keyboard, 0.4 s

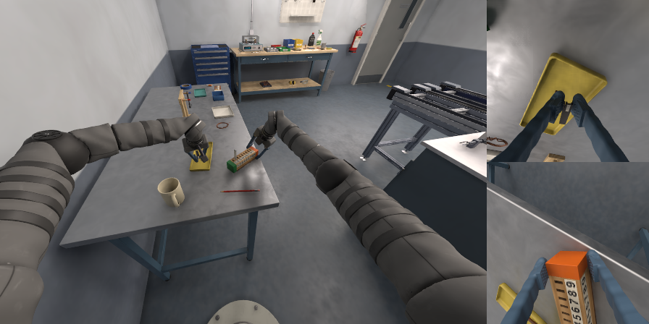R 57 550 682, -31 89 32, 63 45 -64, 58. L -219 530 603, -14 92 36, -93 0 -37, 12. Camera 583, 0 68 73, 100 0 0

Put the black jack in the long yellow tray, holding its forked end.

R> x5 L> a1 f14 w1 x11
